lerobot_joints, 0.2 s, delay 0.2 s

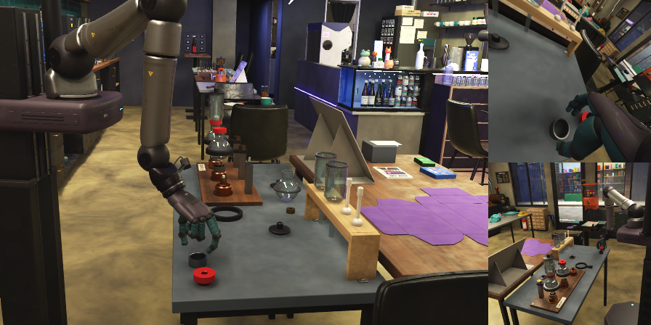R joints 29 68 -2 117 -12 -42 3, 426 -180 55, 0 1 -100, 94 -35 0, 57, tips 15 11 124, 24 83 125, 6 83 125, -10 40 66, -21 39 59. Torso joints 823. Base. Camera 597 -1229 544, -6 96 -26, 100 7 3
{"j1.pos": 29.3, "j2.pos": 67.8, "j3.pos": -2.3, "j4.pos": 116.6, "j5.pos": -12.0, "j6.pos": -41.7, "j7.pos": 2.6, "grip.pos": 59, "thumb_x.pos": 14.6, "thumb_y.pos": 10.7, "thumb_z.pos": 124.2, "index_x.pos": 24.0, "index_y.pos": 82.6, "index_z.pos": 125.3, "middle_x.pos": 6.3, "middle_y.pos": 82.6, "middle_z.pos": 125.3, "ring_x.pos": -10.0, "ring_y.pos": 40.5, "ring_z.pos": 66.2, "little_x.pos": -21.2, "little_y.pos": 39.4, "little_z.pos": 59.3, "t1.pos": 823.5, "forward.pos": 0.0, "left.pos": 0.0, "turn_left.pos": 0.0}

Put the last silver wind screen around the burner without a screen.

{"j1.pos": 29.4, "j2.pos": 68.2, "j3.pos": -2.4, "j4.pos": 116.2, "j5.pos": -11.8, "j6.pos": -41.7, "j7.pos": 2.7, "grip.pos": 59, "thumb_x.pos": 14.6, "thumb_y.pos": 10.6, "thumb_z.pos": 124.2, "index_x.pos": 23.9, "index_y.pos": 82.3, "index_z.pos": 125.2, "middle_x.pos": 6.2, "middle_y.pos": 82.4, "middle_z.pos": 125.2, "ring_x.pos": -10.0, "ring_y.pos": 40.4, "ring_z.pos": 66.2, "little_x.pos": -20.9, "little_y.pos": 39.4, "little_z.pos": 59.4, "t1.pos": 823.5, "forward.pos": 0.0, "left.pos": 0.1, "turn_left.pos": 0.0}
